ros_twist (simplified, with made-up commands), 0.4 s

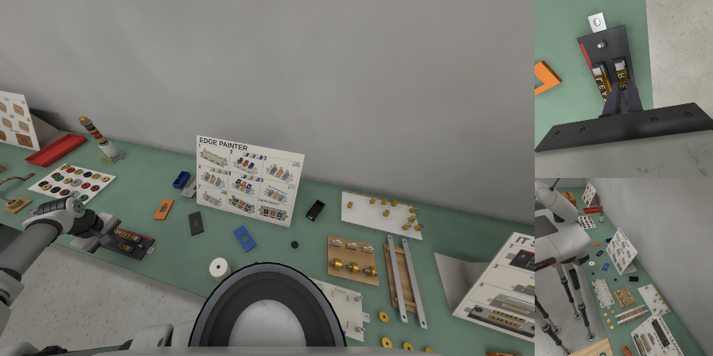R 488 529 51, 1 0 -100, -96 27 0, 12. Base. Head 0 49. Camera 248 0 676, 66 0 -75, 0 -100 0

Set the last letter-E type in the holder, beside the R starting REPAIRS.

twist: {linear: {x: 0.000, y: 0.001, z: -0.027}, angular: {x: 0.00, y: 0.00, z: 0.00}}
gripper: {position: 0.000}
cmd_vel: {linear: {x: 0.000, y: 0.000}, angular: {z: 0.000}}
head: {pan: 0.00, tilt: 0.00}
